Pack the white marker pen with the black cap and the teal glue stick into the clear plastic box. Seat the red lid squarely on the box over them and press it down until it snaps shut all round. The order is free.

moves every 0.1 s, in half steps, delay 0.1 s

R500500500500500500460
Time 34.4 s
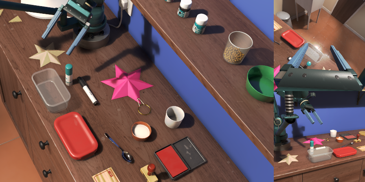C551 R471727465452562438413476544080

R503504501499504496460
R506512501498512487470
R510520501497520478500
R513528501496526472500
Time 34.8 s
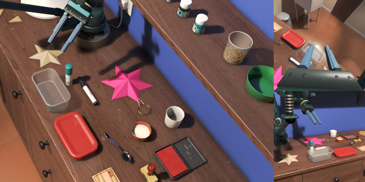C551 R472728465452564440414480547038

R514532500495530467500
R516534502496532464500
R517532501496532464500
R518532502496532464500
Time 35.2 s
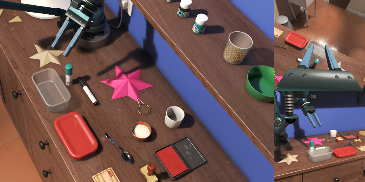C551 R474733465455571446422498562038

R520532501495534467500
R520532501495534467500
R520530501497534466500
R520530501497534466500
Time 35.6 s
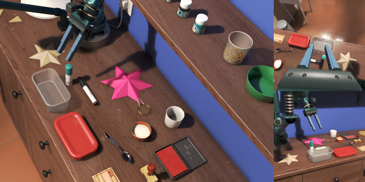C551 R477739465460578453437514576038

R520528501497534466500
R520528501497534466500
R522526500497534466500
R523526502498534468500
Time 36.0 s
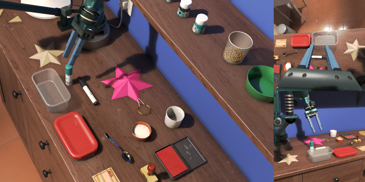C551 R481744465467585458458526587038

R522526500498534468500
R522526500500534467500
R522524500500534467500
R524524501500534467500
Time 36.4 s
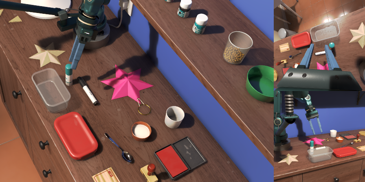C551 R485748465476590463482533593038

R523524499500536467500
R523526499501536468500
R521526498501536468500
R521526498501536468500
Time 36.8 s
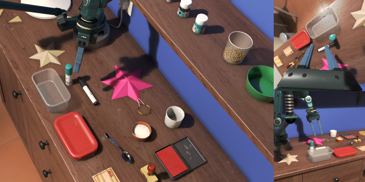C551 R489752465487593467509534593038

R519528500501536468500
R521528498501536468500
R519530500501536468500
R519528497502536470500
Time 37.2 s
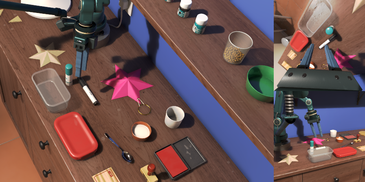C551 R492757465498595469535530589038

R518530498502536470500
R519530497502536470500
R517530496502536470500
R517530496502536470500
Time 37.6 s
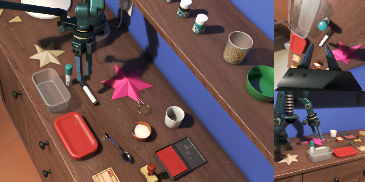C551 R495763464508595469558521579038

R517528496503538472500
R517528496503538472500
R517526496504536473500
R514524496503532476500
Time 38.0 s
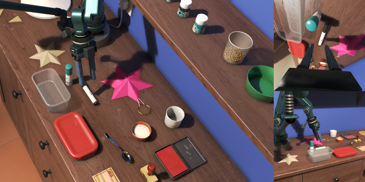C551 R498767463517593467577508564038

R508518497502524484500
R503510498
hold
hold
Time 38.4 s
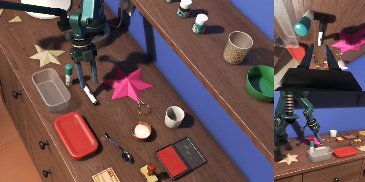C551 R499770463521591465585501553038

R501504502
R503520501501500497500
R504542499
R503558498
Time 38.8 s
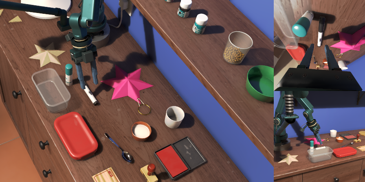C551 R500772463522591466585500553038

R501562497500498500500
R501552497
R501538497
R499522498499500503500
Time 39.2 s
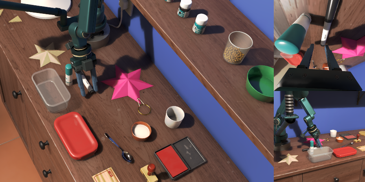C551 R500782462522591466584500554038

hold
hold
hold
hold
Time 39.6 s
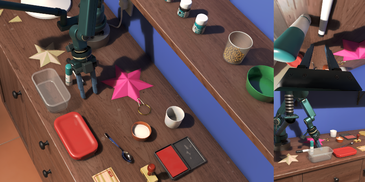C551 R500784462521591465584500554038

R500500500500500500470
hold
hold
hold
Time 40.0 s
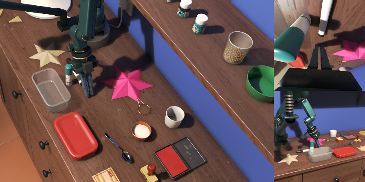C551 R500784462521591465584501554007

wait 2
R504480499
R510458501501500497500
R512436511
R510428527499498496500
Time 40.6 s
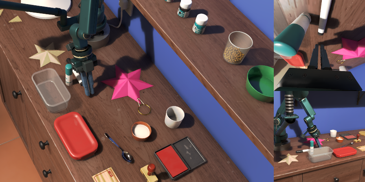C551 R501781462522591466584500554007

R503436555502498496500
R495452583504498495531
R476474605509500496500
R458492611512500500500
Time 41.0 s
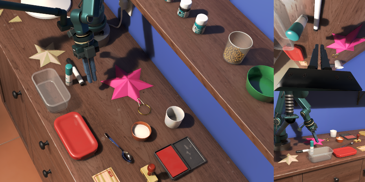C551 R502770470524591466584498554018

R440504597509502503500
R430510575507504507500
R428516540505504511500
R434522512503502512500
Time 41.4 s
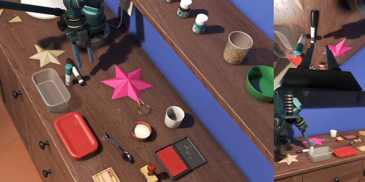C551 R493769487523593470585496553038

R453518497501502509500
hold
hold
hold
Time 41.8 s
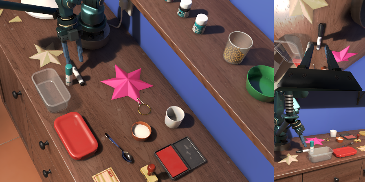C551 R484772488518594471585499552038

hold
hold
R502518499
R503536498497502499500
R503550498500504500500
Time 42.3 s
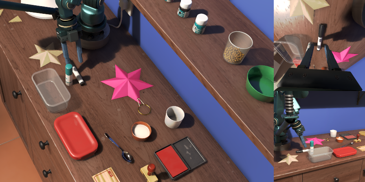C551 R484773488518594471586500552038

R502554499500506500500
R502546499
R500534500
R499520498
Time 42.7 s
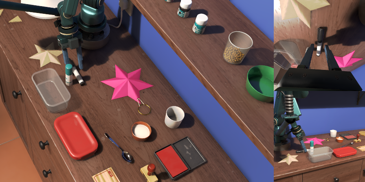C551 R485782488517594470587500550038

hold
hold
R500500500
hold
R500500500500500500471
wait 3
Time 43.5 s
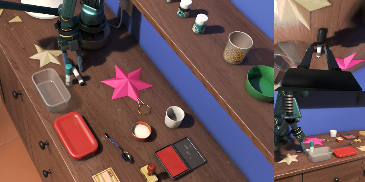C551 R485784488517594470587500549038

hold
hold
hold
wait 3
R500486500
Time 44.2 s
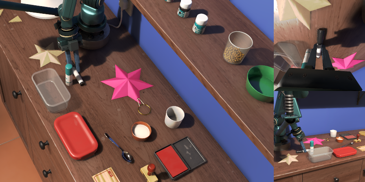C551 R485784488517594470587500549016

R502470499
R504450499
R507436500500498500500
R515424497500496500500
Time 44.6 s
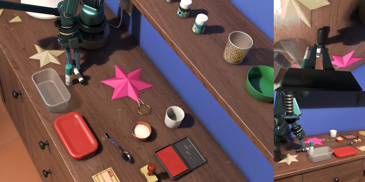C551 R485779488517594470587500549016

R520414494499496503500
R514408481496496508500
R501406466492496513500
R475418440488498518500
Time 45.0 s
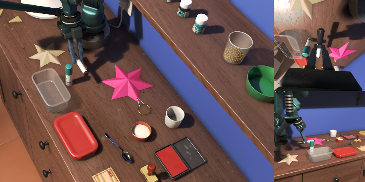C551 R488765486516594470586502552016

R450436420485500522500
R432468408487502523500
R425498408487502520500
R432530418491500515500
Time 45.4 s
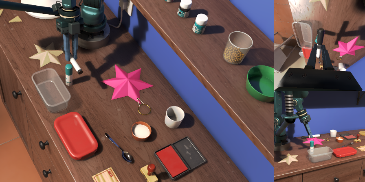C551 R481754475506593464584515552016

R441552429492498510500
R455562443
R467560457
R481542474
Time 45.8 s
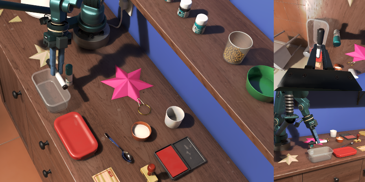C551 R470760462500592460582523552016

R491522489498500501500
hold
hold
hold
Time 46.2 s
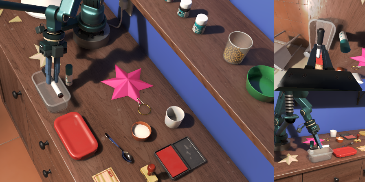C551 R468766459499591459582524552016

R500524500502502496500
R502546499506502491500
R500570500510502486500
R500578500511500483500
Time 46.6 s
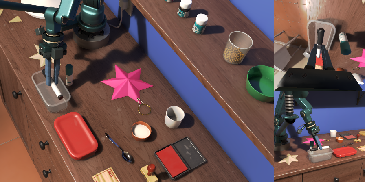C551 R468769459501592460583522551016

R501570502509500485500
R501552502505500489500
R500528500
R500512500502500499510
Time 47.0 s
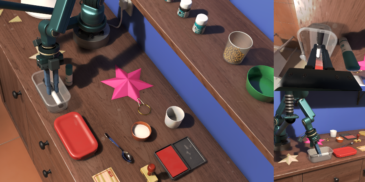C551 R468781459509593465585512552016

R500504500502500499505
hold
R500500500500500500500
hold
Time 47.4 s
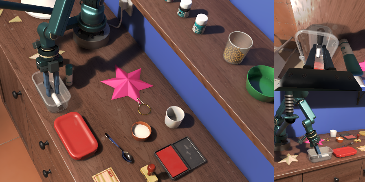C551 R468782459510593466585510552021

hold
hold
hold
hold
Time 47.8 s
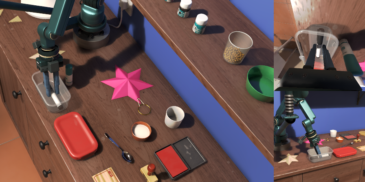C551 R468782459509593466585511552021

hold
hold
R500476500498500504500
R500450500496500508500
